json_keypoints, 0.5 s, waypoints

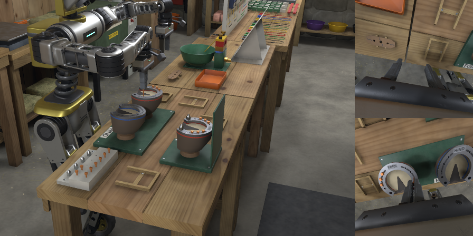R 340 -22 1039, -1 0 -100, -5 -100 0, 5. L 300 390 1063, 0 0 -100, -7 -100 0, 60. Base. Camera 864 -1457 1653, -23 87 -44, 96 27 2
{"right": {"points": [340.5, -21.4, 1159.4, 340.4, -9.1, 1039.4, 339.2, -33.9, 1039.4]}, "left": {"points": [300.1, 389.7, 1183.3, 297.2, 350.4, 1063.1, 302.9, 429.8, 1063.4]}, "base": [0.0, 0.0, 0.000]}

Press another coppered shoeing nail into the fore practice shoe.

{"right": {"points": [340.4, -22.2, 1155.3, 340.3, -12.3, 1035.3, 339.4, -32.3, 1035.3]}, "left": {"points": [300.0, 389.8, 1183.2, 297.2, 350.5, 1063.0, 302.8, 429.8, 1063.3]}, "base": [0.1, 0.0, 0.000]}
